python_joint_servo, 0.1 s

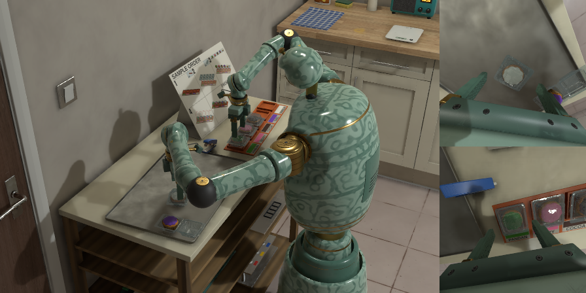R joints 132 32 -120 117 131 -81 93, 445 -133 81, -1 0 -100, 7 -100 0, 79. L joints 96 64 -78 114 130 -119 -50, 468 314 77, 1 0 -100, -65 76 0, 104. Torso joints 235. Base. Camera -431 1733 1275, 39 -76 -53, -89 -45 -1
right.servo_j([2.308, 0.563, -2.092, 2.038, 2.288, -1.413, 1.631])
right.gripper.move(0.079)
left.servo_j([1.672, 1.125, -1.354, 1.989, 2.272, -2.082, -0.872])
left.gripper.move(0.104)
torso.move(0.235)
base.move(0.000, 0.000, 0.000)

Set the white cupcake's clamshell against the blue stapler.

left.servo_j([1.719, 1.130, -1.410, 1.987, 2.268, -2.053, -0.525])
left.gripper.move(0.088)
